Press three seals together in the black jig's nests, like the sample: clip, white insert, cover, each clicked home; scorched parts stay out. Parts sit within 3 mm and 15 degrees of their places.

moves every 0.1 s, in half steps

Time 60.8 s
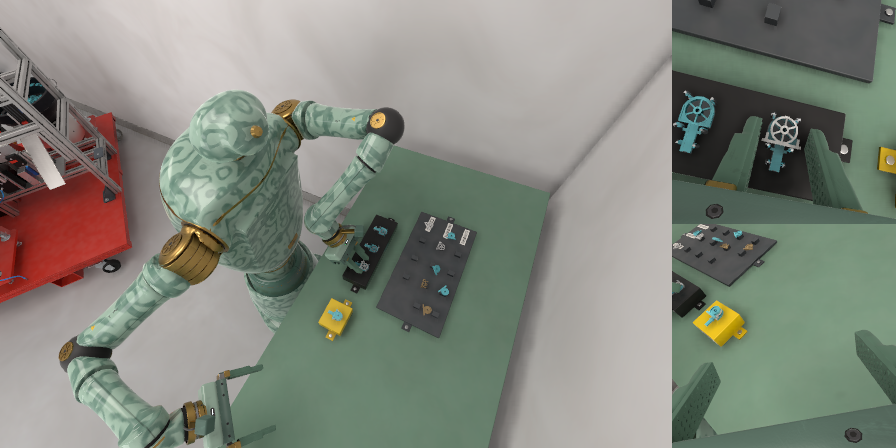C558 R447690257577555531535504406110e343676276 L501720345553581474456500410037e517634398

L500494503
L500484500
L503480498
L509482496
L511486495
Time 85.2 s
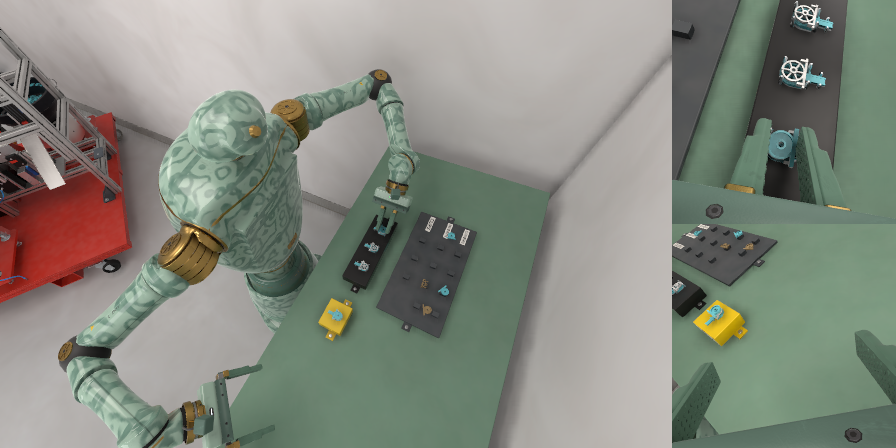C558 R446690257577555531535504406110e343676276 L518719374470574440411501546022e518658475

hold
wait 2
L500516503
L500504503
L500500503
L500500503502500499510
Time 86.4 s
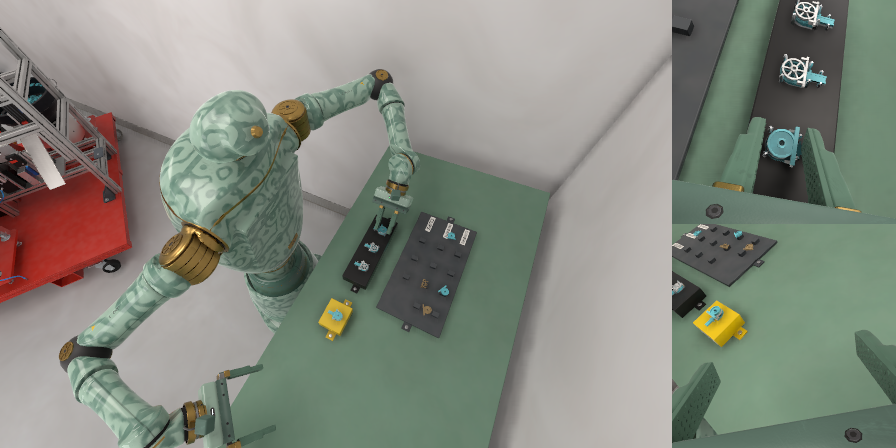C558 R447689257577555531535504406110e343676276 L518719374470576442411500546031e519657474

L503482500500498500504
L516478498500486500500
L530478498500470500500
L549480497500454500500
L565482498500444500500
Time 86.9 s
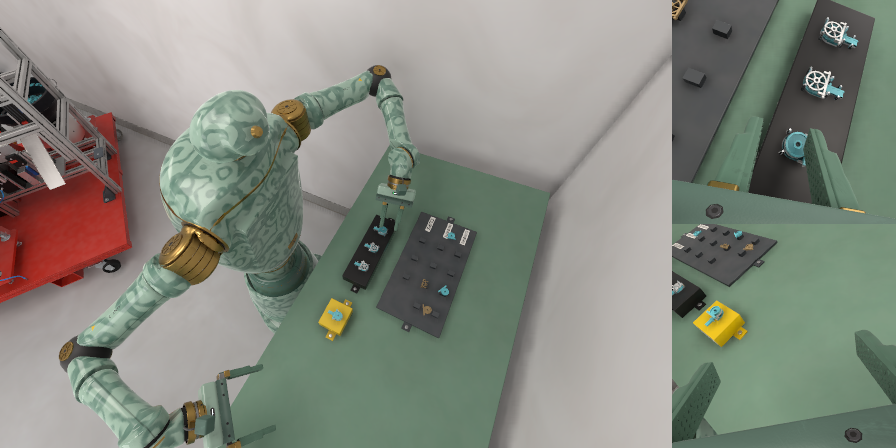C558 R447689257577555531535504406110e343676276 L522715374479576438405500532035e517655477

L574486496498438501500e494484509
L576490497497436500500
L576494497499438498500
L575498498500438500500
L578500498500436500500
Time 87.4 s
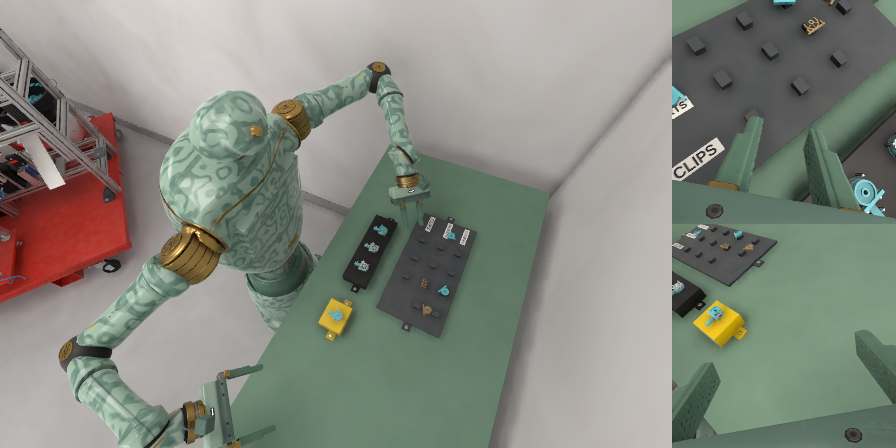C558 R447689257577555531534504406110e343676276 L544712373518575437404500472035e517652476

L576504499502436499500
L575508498502436499500
L575512498500436500500e525508452
L574516501499436498500e526508444
L570522501500436497500
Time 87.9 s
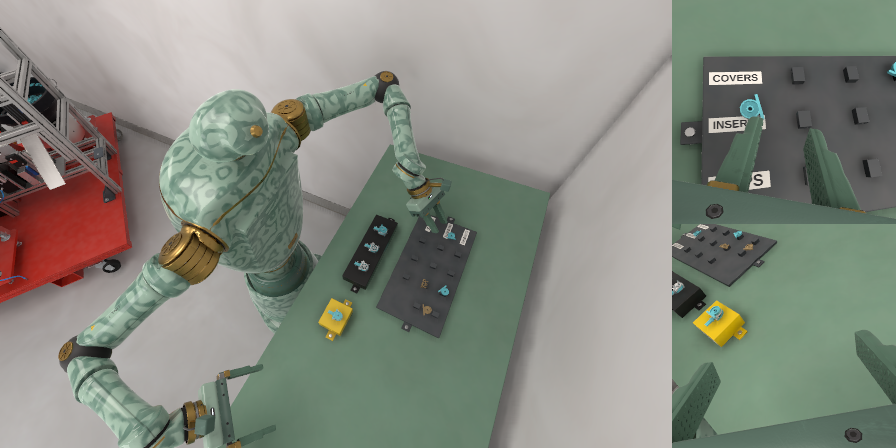C558 R447689257577555531534504406110e343676276 L562714373547576454431499428035e523654465

L560528501502440499500
L550528501500448500500
L534526503500462500500
L518520502502476499500
L508510501502488499500
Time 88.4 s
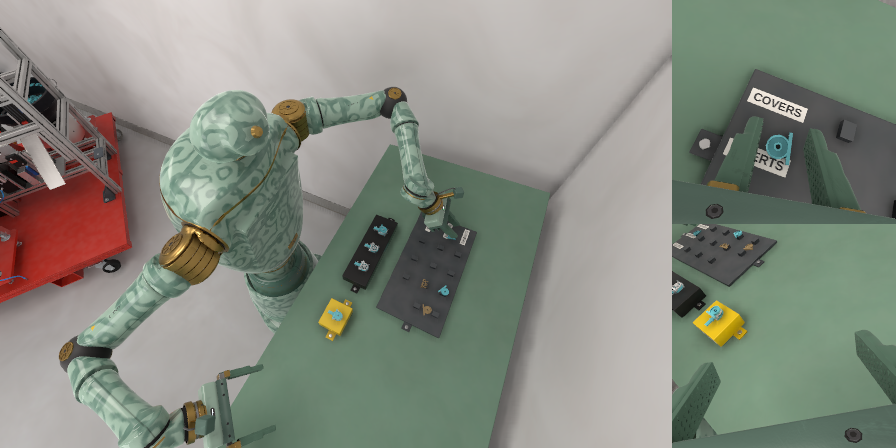C558 R447689257577556531535504406110e343676276 L575721373563575480470500405035e527659452

hold
hold
hold
L497520500
L497538500
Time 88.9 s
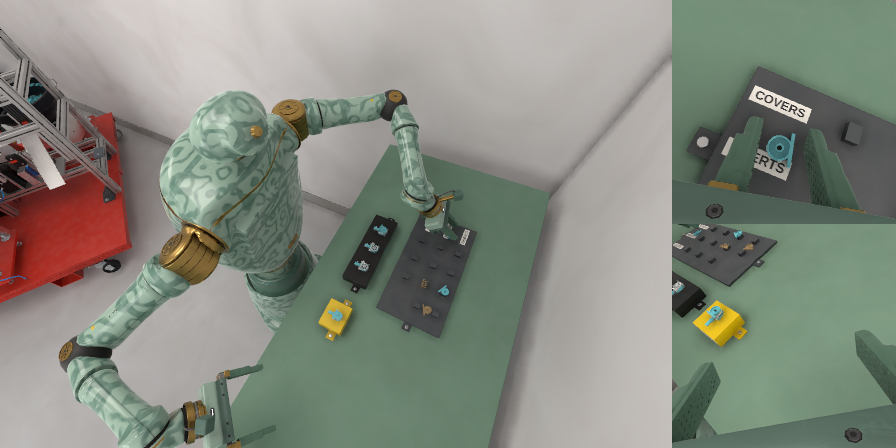C558 R447689257577555531535504406110e343676276 L576722373563575482472500404035e528660451

L499536498
L500518500
L498506501
L498502501500498500465
hold
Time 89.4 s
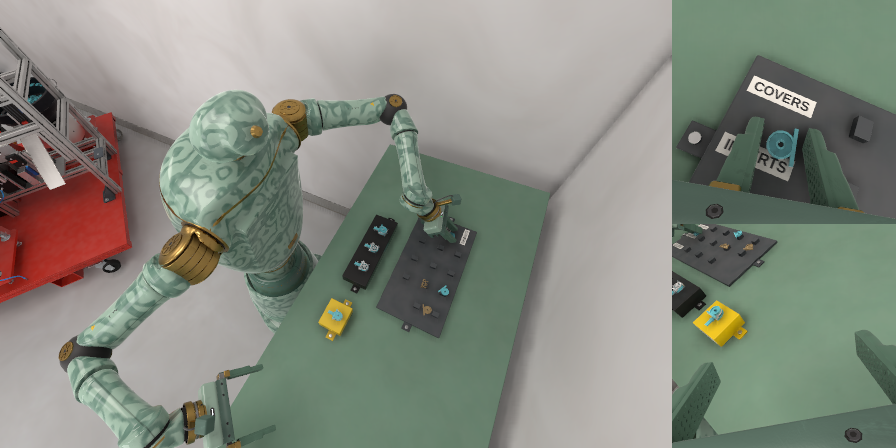C558 R447689257577555531535504406110e343676276 L576727372564575482473500404022e528662450

hold
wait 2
L500494503
L498484501501504502500e501484504
L492470499500516500500e497476520
L478462496500530500500
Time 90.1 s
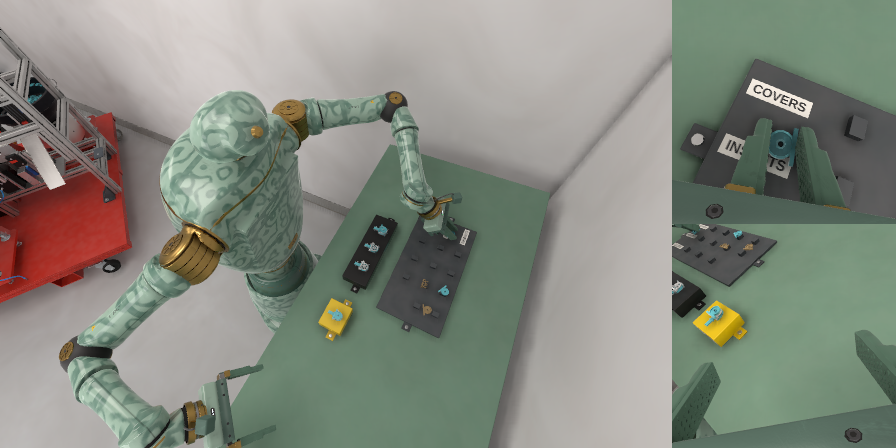C558 R447690257577555531535504406110e343676276 L575724372562575479468501405021e527660452

L458456493498546501500
L443454492498556501500
L431460490500562500500
L423470489500564500500
L419478490500566500500e480480544
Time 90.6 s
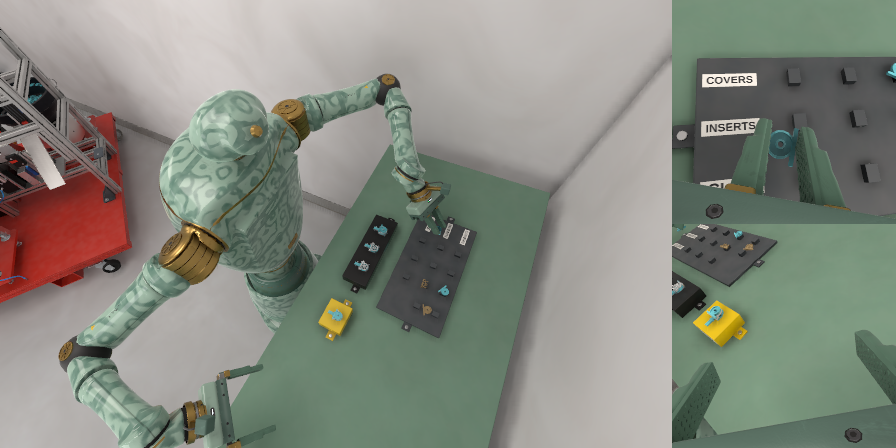C558 R447689257577555531535504406110e343676276 L560714370545575452427501432021e523655466

L417482491500564500500
L416488489500564503500
L414494490500566503500
L414496490500566500500
L414500490500564500500
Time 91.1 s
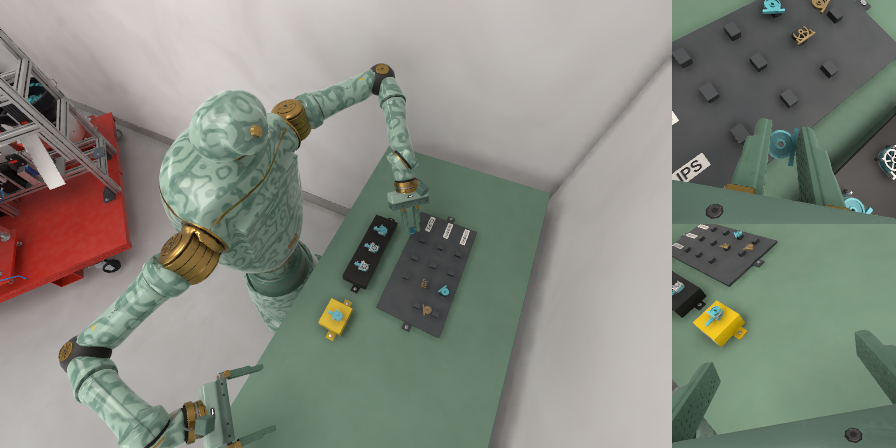C558 R447689257577555531535504406110e343676276 L538711368511575435401501483021e519651473

L414502490501564502500
L415504492501564502500
L421506493498560501500
L432510495498552501500
L449510497501540502500
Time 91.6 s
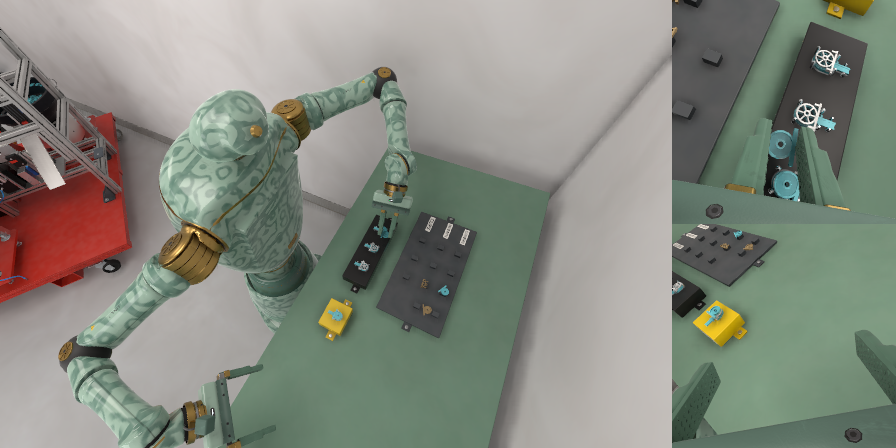C558 R447689257577555531535504406110e343676276 L517713366476575439407501537021e521653469

L469506498501526502500
L484504499
hold
hold
hold
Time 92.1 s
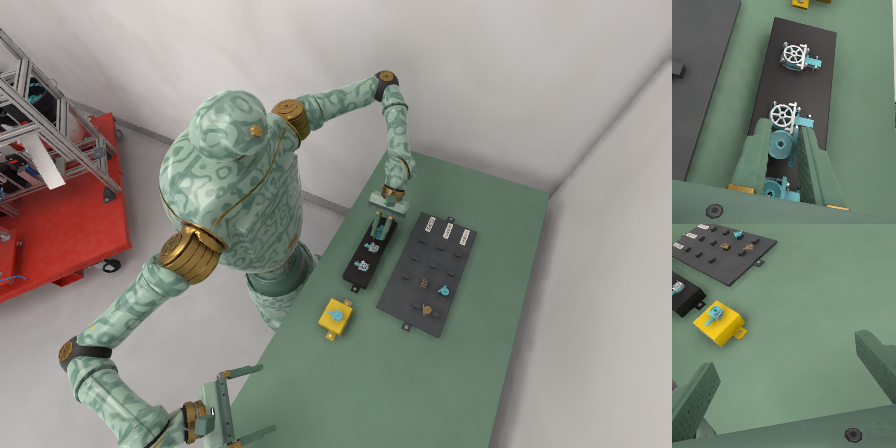C558 R447689257577555531535504406110e343676276 L513714366469575442412500547021e522654467

L490504483
L481508464500498500500e515494467
L481514464
L487516475
L493514490
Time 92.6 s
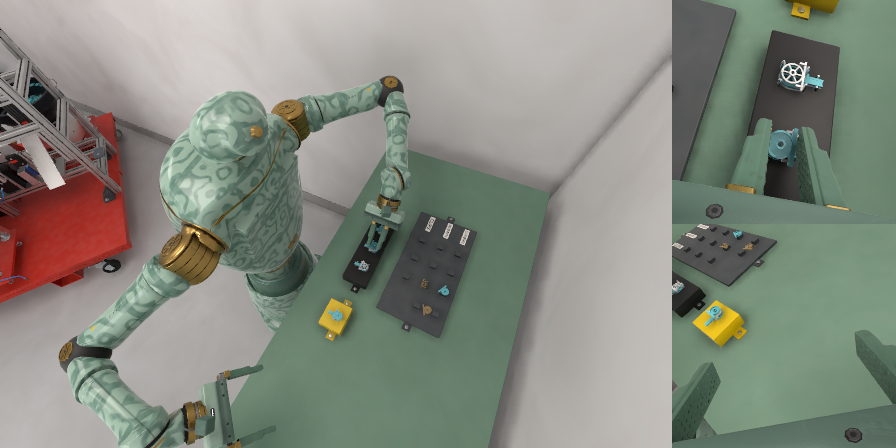C558 R447690257577555531535504406110e343676276 L510717359469576442411500547021e525654460

L499512498
L501510502
L500508500
L500510500
L498516501
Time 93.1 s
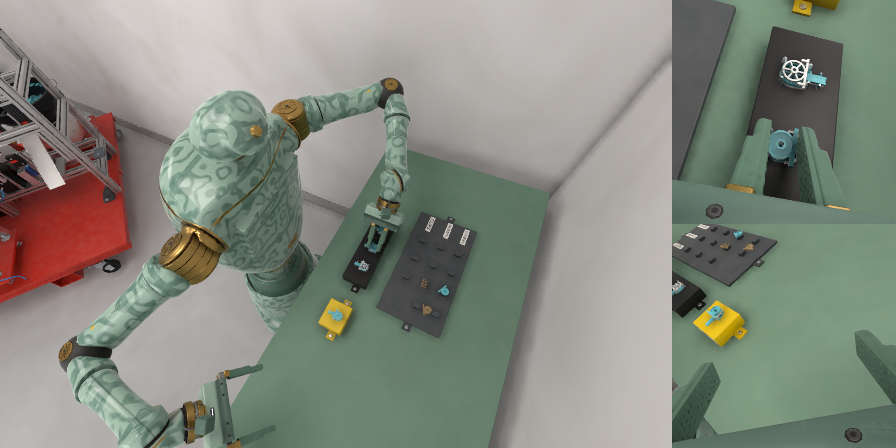C558 R447689257577555531535504406110e343676276 L510719358470575441411500546022e525655460

L500524503
L500530503
L501530502
hold
hold
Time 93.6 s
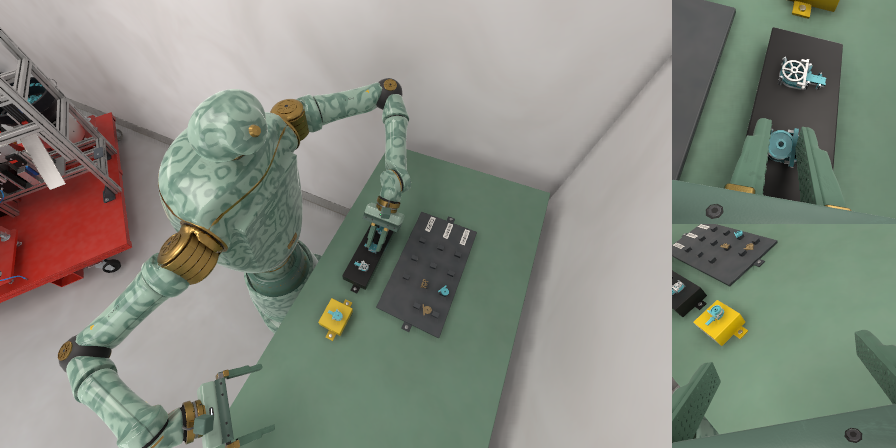C558 R446689257577555531535504406110e343676276 L510719359469574440411501547022e525657461

L500518500503500500500
L500506500500500500500
L500502500
L500498500
L500496500
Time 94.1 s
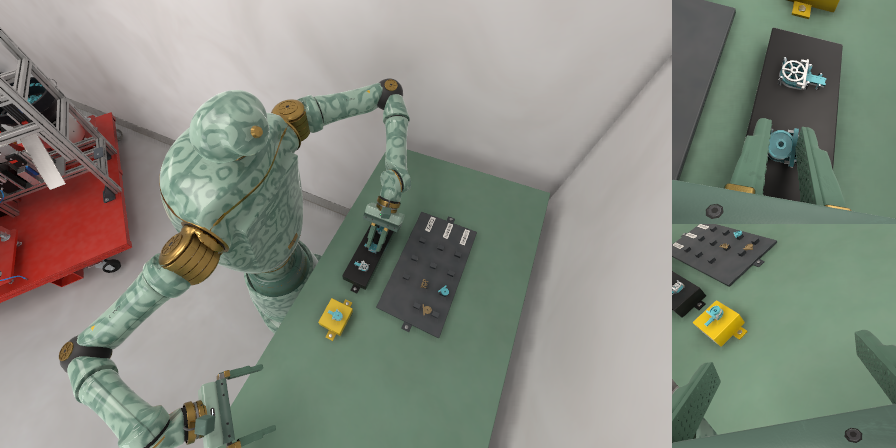C558 R447690257577555531535504406110e343676276 L510719359469574440411501546022e525657461

L500494500
hold
hold
hold
L500502500
L500504500500500500510
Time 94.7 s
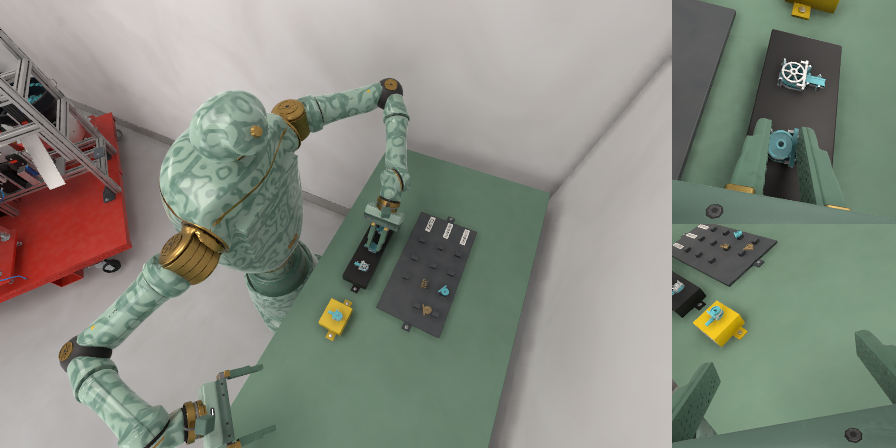C558 R447689257577555531535504406110e343676276 L510719359469574440412501547022e525656461

L500504500500500500509
hold
hold
L498498501
L498492501
L501484504
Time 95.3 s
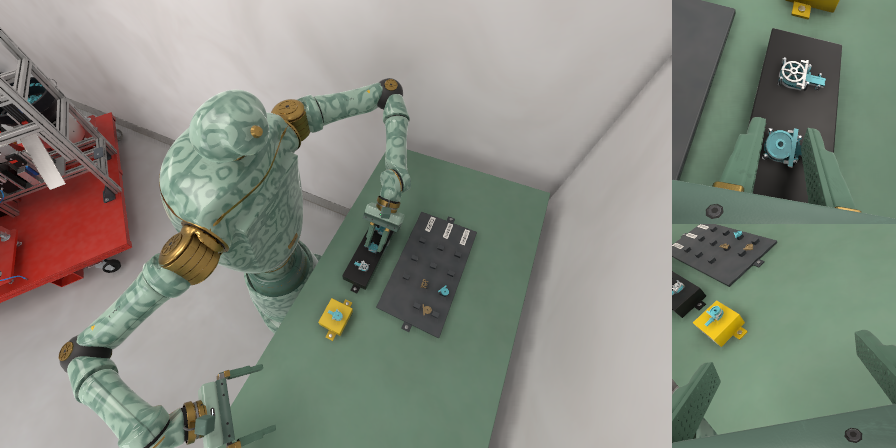C558 R447689257577555531535504406110e343676276 L510718359469574440412501547031e525656461

L511480522502500499500
L522484544
L530488559503498500500
L532490565
L526492550503500500500
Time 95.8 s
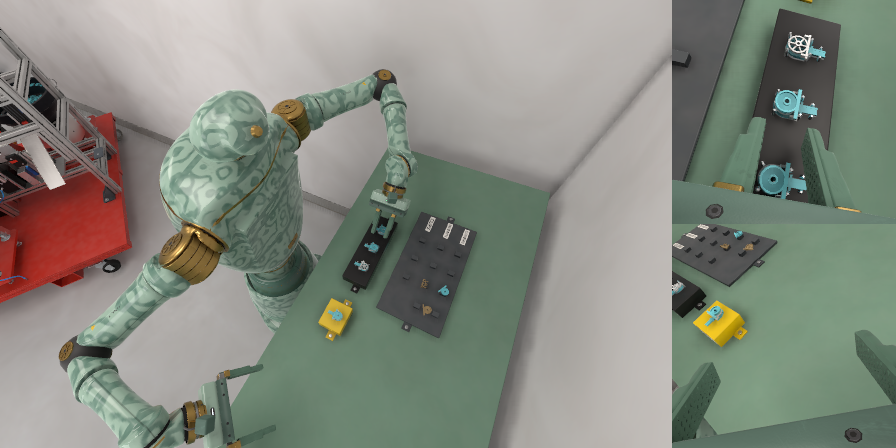C558 R447689257577555531535504406110e343676276 L515715368470575441411501546031e520655472

L516496533
L508498514
hold
hold
hold
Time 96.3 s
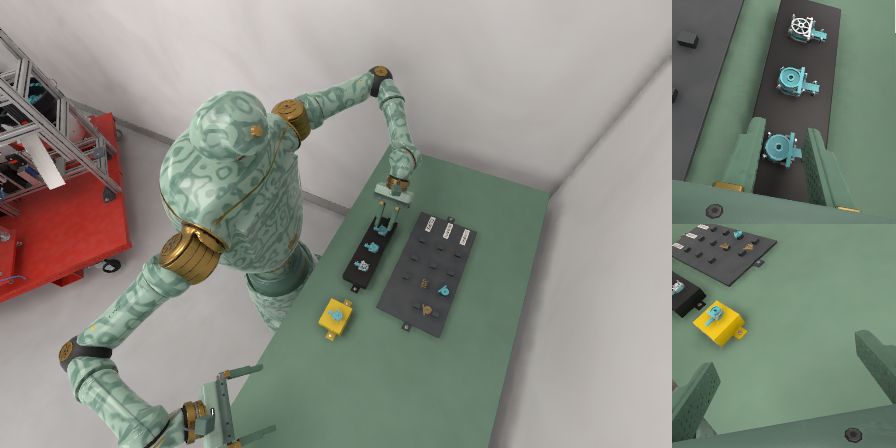C558 R447689257577555531535504406110e343676276 L518714374470575442411500546031e518655475

L500514500500498500500
L500526500
L498524501e502504496
L497514500e502500496
L497506500e502498496
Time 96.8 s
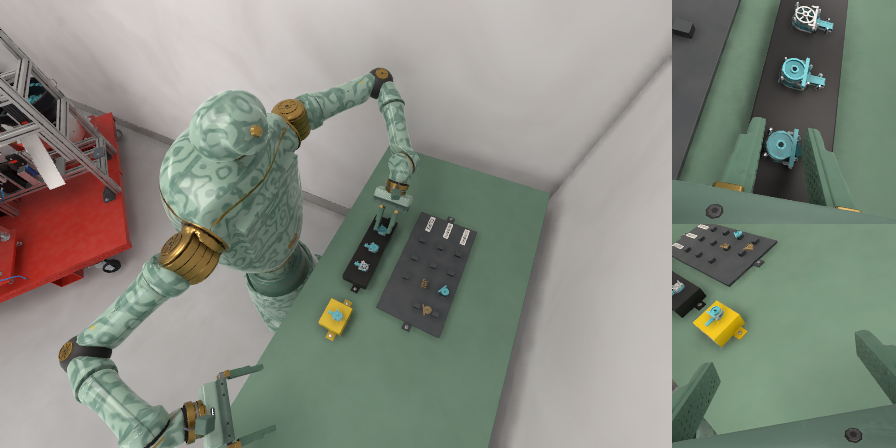C558 R447689257577555531535504406110e343676276 L518719374470575441411500545031e519656474

L500502500
hold
hold
L498500501500500500469
hold
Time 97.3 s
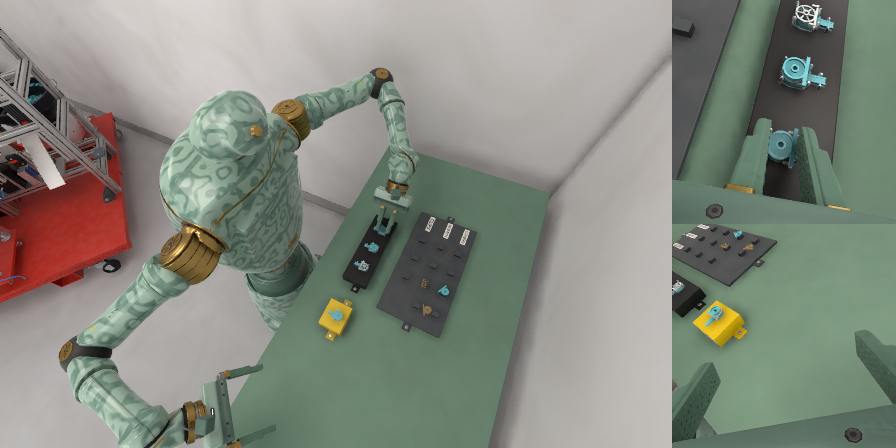C558 R447689257577555531535504406110e343676276 L518719374470575441411500545022e519656474

L500500500
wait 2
L500496500
L500494500
L498488501
L498484501
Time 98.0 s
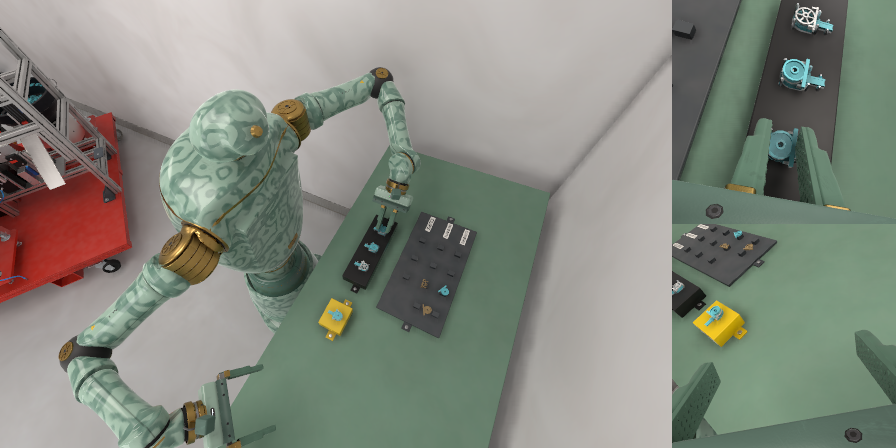C558 R447690257577555531535504406110e343676276 L518718374470575441411500545021e519655474

L500488500
hold
hold
hold
L498506501
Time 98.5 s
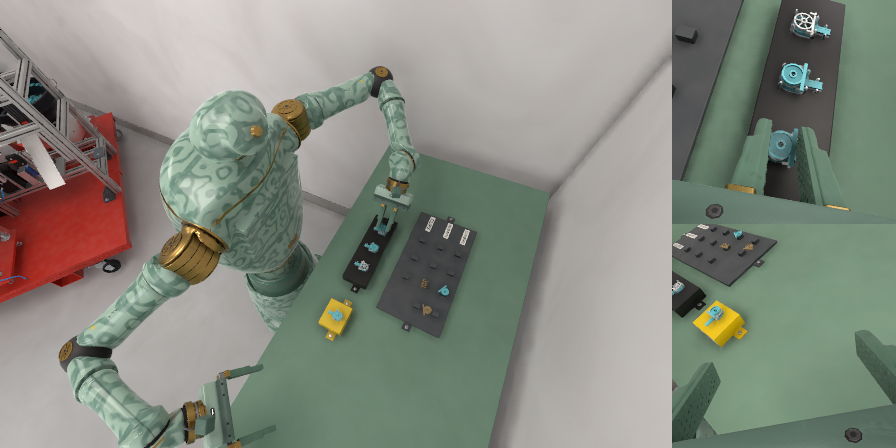C558 R447689257577555531535504406110e343676276 L518716374470575441411500545021e518655474

L498512501
L500514500
L500512500
L500514500
L498516501
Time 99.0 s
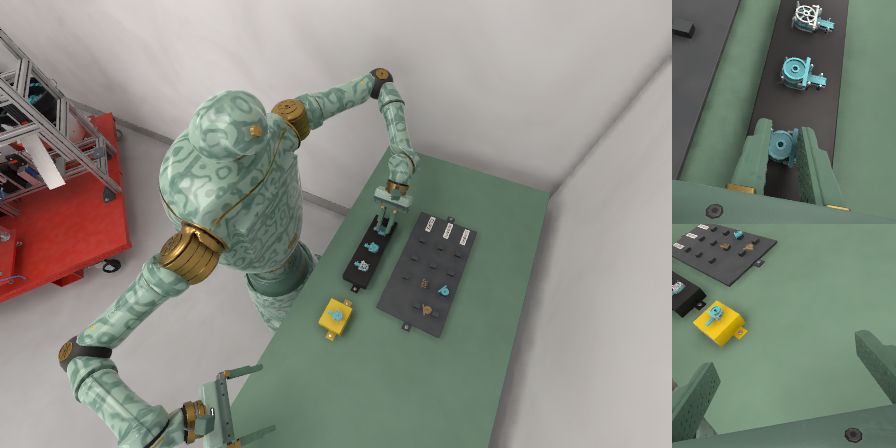C558 R447689257577555531535504406110e343676276 L518719374470575441411500545021e519656474

L500524503
L500530503
L500530503
hold
hold
L498518501503500500500
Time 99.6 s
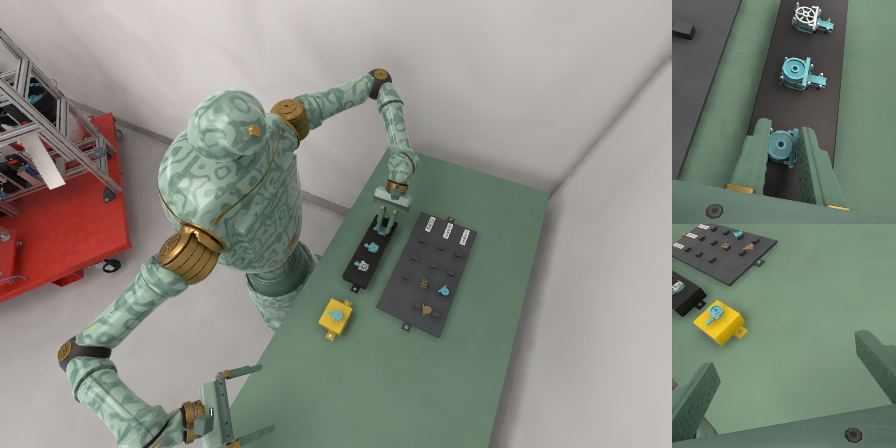C558 R446690257577555531535504406110e343676276 L518719374470574440411501545022e518657475

L498506501502500499500
L498502501
L500498500500500500500
L500496500
L500494500
